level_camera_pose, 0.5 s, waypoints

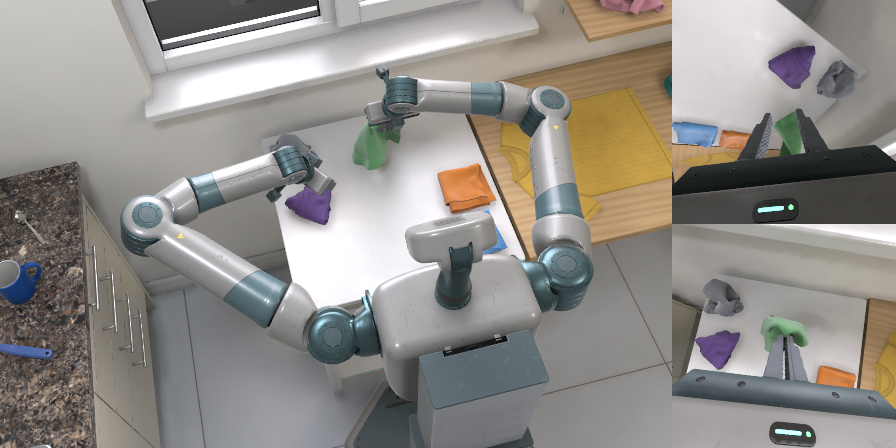R 0 1540 1239, -17 91 38, 96 6 27, 5. L -160 1553 1088, 21 87 45, -76 -14 63, 45. Base. Camera 2536, -7 85 52, 100 8 0
R500885560483591538596506527005 L460888522521587545424486563045 B500500500

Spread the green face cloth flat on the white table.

R505865557486596526599516495005 L464888522540574554423496563045
